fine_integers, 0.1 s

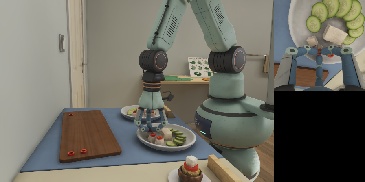R 361 156 33, 0 0 -100, 13 99 0, 11, tips 0 -14 132, 12 6 132, -12 6 132. Base. Camera 525 780 309, -17 -96 -20, -98 17 3
36117,15630,3252,1999,31330,42,1134,0,-1408,13209,1224,616,13201,-1162,632,13189,0,0,0

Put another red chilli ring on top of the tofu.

36117,15631,3252,1998,31327,42,0,0,-1117,13093,788,302,12905,-782,436,12923,0,0,0
